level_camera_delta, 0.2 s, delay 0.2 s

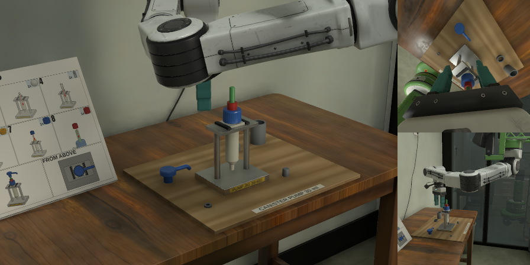R 3 461 1347, 0 100 0, -4 0 100, 58. Base. Camera 663, -1 37 93, 100 1 0

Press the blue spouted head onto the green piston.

R456536498500464500500 B500500500
